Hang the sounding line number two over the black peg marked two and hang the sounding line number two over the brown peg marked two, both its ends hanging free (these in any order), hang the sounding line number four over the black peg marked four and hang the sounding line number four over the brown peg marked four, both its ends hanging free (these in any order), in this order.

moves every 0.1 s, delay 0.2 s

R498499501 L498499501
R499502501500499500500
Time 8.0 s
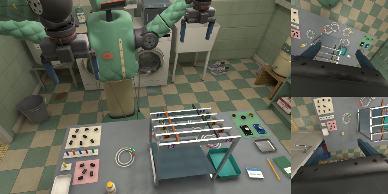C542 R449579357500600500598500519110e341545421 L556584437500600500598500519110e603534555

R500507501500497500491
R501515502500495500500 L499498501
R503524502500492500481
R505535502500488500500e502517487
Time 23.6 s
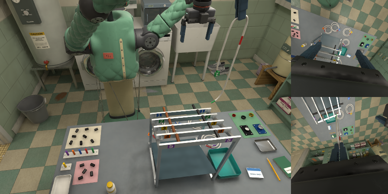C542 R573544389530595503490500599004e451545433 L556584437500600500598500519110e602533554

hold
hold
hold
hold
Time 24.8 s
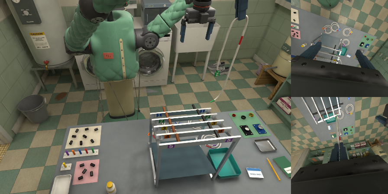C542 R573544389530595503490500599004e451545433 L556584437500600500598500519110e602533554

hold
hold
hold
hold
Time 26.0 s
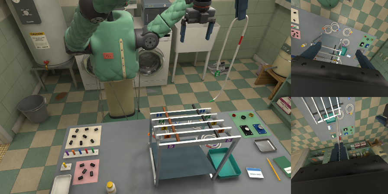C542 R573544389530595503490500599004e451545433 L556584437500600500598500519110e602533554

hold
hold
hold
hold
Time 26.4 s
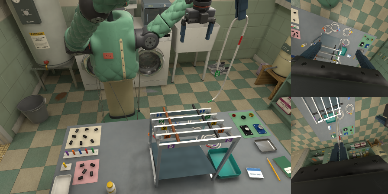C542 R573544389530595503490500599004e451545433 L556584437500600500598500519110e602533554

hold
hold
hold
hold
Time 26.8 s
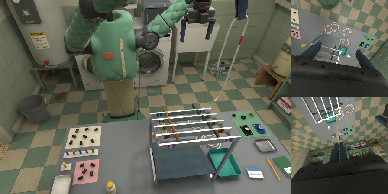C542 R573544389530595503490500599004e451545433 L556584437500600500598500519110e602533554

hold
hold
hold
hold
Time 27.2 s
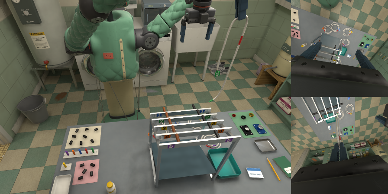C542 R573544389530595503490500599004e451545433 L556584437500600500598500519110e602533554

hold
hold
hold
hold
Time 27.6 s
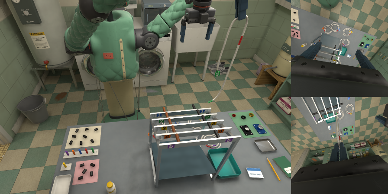C542 R573544389530595503490500599004e451545433 L556584437500600500598500519110e602533554

hold
hold
hold
hold
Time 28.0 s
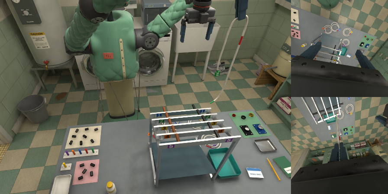C542 R573544389530595503490500599004e451545433 L556584437500600500598500519110e602533554

hold
hold
hold
hold
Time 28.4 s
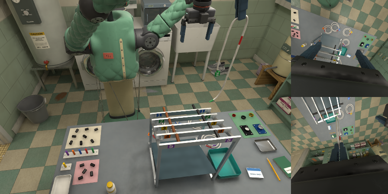C542 R573544389530595503490500599004e451545433 L556584437500600500598500519110e602533554

hold
hold
hold
hold
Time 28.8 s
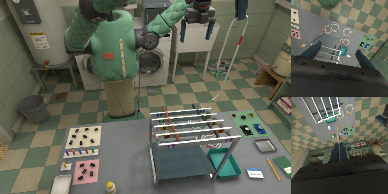C542 R573544389530595503490500599004e451545433 L556584437500600500598500519110e602533554

hold
hold
hold
hold
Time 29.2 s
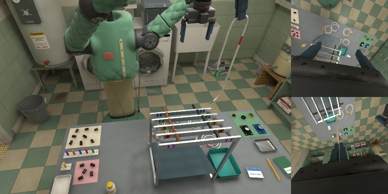C542 R573544389530595503490500599004e451545433 L556584437500600500598500519110e602533554

hold
hold
hold
hold
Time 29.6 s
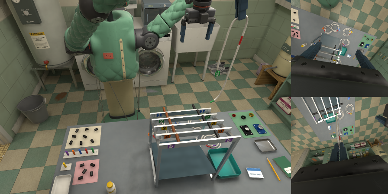C542 R573544389530595503490500599004e451545433 L556584437500600500598500519110e602533554

hold
hold
hold
hold
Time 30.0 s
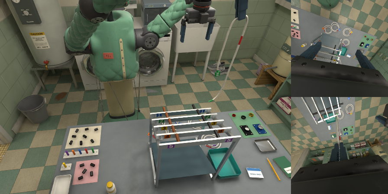C542 R573544389530595503490500599004e451545433 L556584437500600500598500519110e602533554

hold
hold
hold
hold
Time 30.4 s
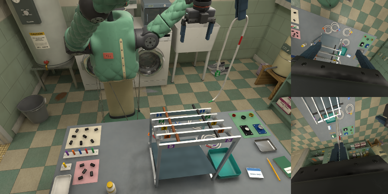C542 R573544389530595503490500599004e451545433 L556584437500600500598500519110e602533554

hold
hold
hold
hold
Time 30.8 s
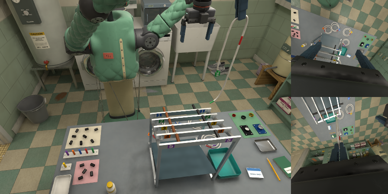C542 R573544389530595503490500599004e451545433 L556584437500600500598500519110e602533554

hold
hold
hold
hold
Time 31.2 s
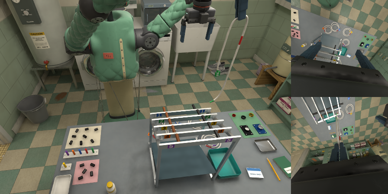C542 R573544389530595503490500599004e451545433 L556584437500600500598500519110e602533554

hold
hold
hold
hold
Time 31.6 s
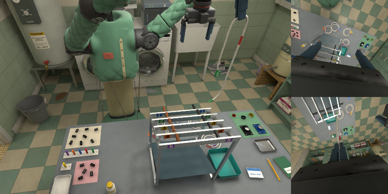C542 R573544389530595503490500599004e451545433 L556584437500600500598500519110e602533554

hold
hold
hold
hold
hold
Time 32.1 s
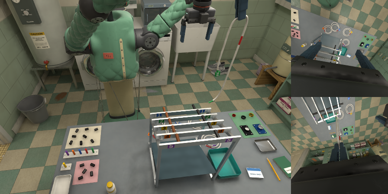C542 R573544389530595503490500599004e451545433 L556584437500600500598500519110e602533554

hold
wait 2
R497501502
R497503502
R497505501
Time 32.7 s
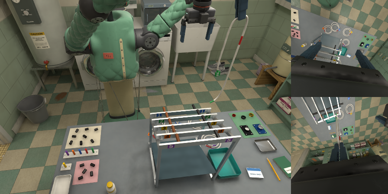C542 R573545389530595503490500599004e451545433 L556584437500600500598500519110e602533554

R497507501
R497509501
R496510501
R496512501e503508495
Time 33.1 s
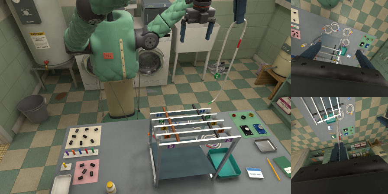C542 R573548389530595503490500599004e448546431 L556584437500600500598500519110e602533554

R496515501e502508495
R496516501e501510493
R495517501e500511491
R495519501e499511490
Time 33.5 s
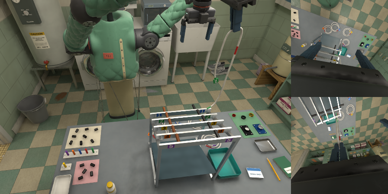C542 R572554388530595503490500599004e444546428 L556584437500600500598500519110e602533555

R493519500e497511489
R491520500e495512488
R488521501e493512488
R487520500e492511488
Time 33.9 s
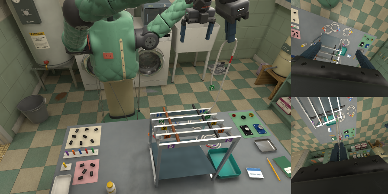C542 R571563388530595503490500599004e438548423 L556584437500600500598500519110e602533554

R485521499e490511486
R484522499e488512485
R482525499e487513485
R481525499e486513486
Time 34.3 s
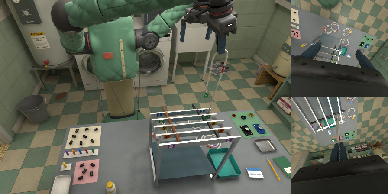C542 R565573388530595503490501599004e430550417 L556583437500600500598500519110e602533555

R479521498e485512487
R477519498e483511487
R473515498e481510488
R471510498e479508490
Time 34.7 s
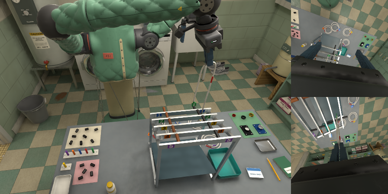C542 R557585386530595503490501599004e419553411 L556584437500600500598500519110e602533555

R468505498e477507490
R466502497e475506491
R464501497e474505493
R465500497e475505494
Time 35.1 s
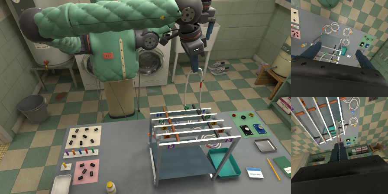C542 R545589385530595503490501599004e406554407 L556583437500600500598500519110e602533555

R467499498e477505494
R470499498e480505495
R476499498e485506496
R481499499e489506497
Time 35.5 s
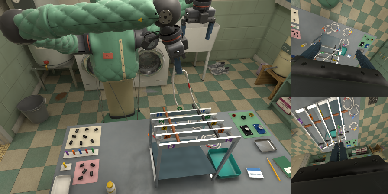C542 R530590384530595503490501599004e391555405 L556583437500600500598500519110e603533555

R487499500e495505497
R491498500e499504497
R495499501e503504497
R497499501500499500500e505504498
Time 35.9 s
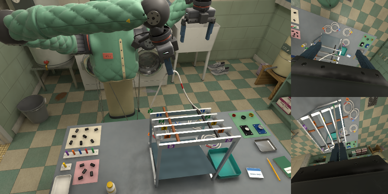C542 R523590383530595503490500599004e383555405 L556584437500600500598500519110e603533555

hold
hold
hold
hold
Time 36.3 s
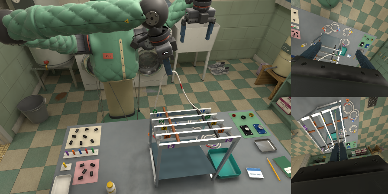C542 R522590383530595503489500599004e383555405 L556584437500600500598500519110e603533555

hold
hold
hold
hold
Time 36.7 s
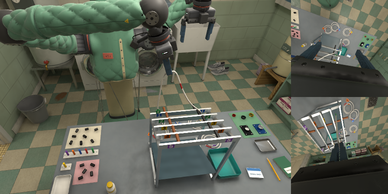C542 R522590383530595503489500599004e382555405 L556584437500600500598500519110e603533555

hold
hold
hold
hold
